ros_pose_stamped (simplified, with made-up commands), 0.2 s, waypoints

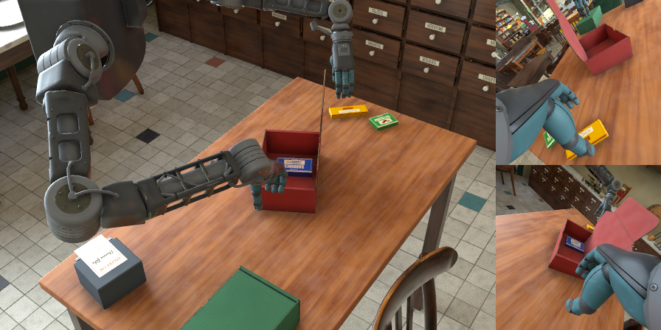R 434 -228 954, 1 0 -100, 24 97 0, 52, tips 15 14 124, 21 81 125, 4 80 125, -13 81 121. L 584 340 905, -1 0 -100, -22 98 1, 79, tips 15 0 125, 21 -94 125, 4 -94 125, -12 -94 122. Base. Camera 597 -1230 1914, -15 75 -65, 99 16 -5
right_pose: {position: {x: 0.4340, y: -0.2282, z: 0.9537}, orientation: {x: 0.123, y: 0.992, z: 0.001, w: 0.003}}
right_gripper: {position: 0.0515}
right_thumb: {thumb_x: 0.0151, thumb_y: 0.0138, thumb_z: 0.1238}
right_index: {index_x: 0.0206, index_y: 0.0809, index_z: 0.1251}
right_middle: {middle_x: 0.0037, middle_y: 0.0798, middle_z: 0.1250}
right_ring: {ring_x: -0.0128, ring_y: 0.0806, ring_z: 0.1214}
left_pose: {position: {x: 0.5837, y: 0.3397, z: 0.9050}, orientation: {x: 0.111, y: -0.994, z: -0.002, w: 0.006}}
left_gripper: {position: 0.0786}
left_thumb: {thumb_x: 0.0149, thumb_y: 0.0000, thumb_z: 0.1245}
left_index: {index_x: 0.0213, index_y: -0.0936, index_z: 0.1250}
left_middle: {middle_x: 0.0044, middle_y: -0.0935, middle_z: 0.1250}
left_ring: {ring_x: -0.0124, ring_y: -0.0945, ring_z: 0.1218}
base: {forward: 0.0000, left: 0.0000, turn_left: 0.000}

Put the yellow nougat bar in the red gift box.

right_pose: {position: {x: 0.4342, y: -0.2283, z: 0.9540}, orientation: {x: 0.123, y: 0.992, z: 0.002, w: 0.002}}
right_gripper: {position: 0.0517}
right_thumb: {thumb_x: 0.0152, thumb_y: 0.0136, thumb_z: 0.1238}
right_index: {index_x: 0.0206, index_y: 0.0807, index_z: 0.1251}
right_middle: {middle_x: 0.0037, middle_y: 0.0799, middle_z: 0.1250}
right_ring: {ring_x: -0.0128, ring_y: 0.0808, ring_z: 0.1214}
left_pose: {position: {x: 0.6126, y: 0.3385, z: 0.8727}, orientation: {x: 0.122, y: -0.992, z: -0.006, w: 0.004}}
left_gripper: {position: 0.0784}
left_thumb: {thumb_x: 0.0150, thumb_y: -0.0002, thumb_z: 0.1245}
left_index: {index_x: 0.0213, index_y: -0.0941, index_z: 0.1251}
left_middle: {middle_x: 0.0043, middle_y: -0.0934, middle_z: 0.1250}
left_ring: {ring_x: -0.0123, ring_y: -0.0946, ring_z: 0.1218}
